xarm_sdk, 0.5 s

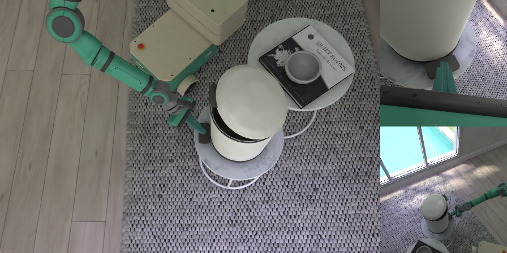R 219 570 497, -17 63 -76, 97 26 0, 0. Camera 455 859 1740, -16 -26 -95, -72 69 -7
arm.set_servo_cartesian([219.3, 570.0, 496.9, -180.0, -40.6, 104.8])
arm.set_gripper_position(0)

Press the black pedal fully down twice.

arm.set_servo_cartesian([218.1, 569.3, 471.3, -180.1, -40.0, 104.8])
arm.set_gripper_position(3)
